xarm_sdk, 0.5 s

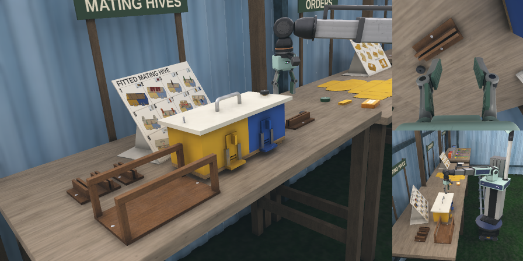R 637 -342 138, 0 0 -100, 100 -3 0, 54. Camera 1206 748 408, -19 -93 -31, -97 23 -10
arm.set_servo_cartesian([637.2, -342.0, 138.3, 179.8, 0.1, 88.2])
arm.set_gripper_position(474)

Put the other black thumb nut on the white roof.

arm.set_servo_cartesian([571.8, -387.1, 97.1, 180.1, -0.1, 132.5])
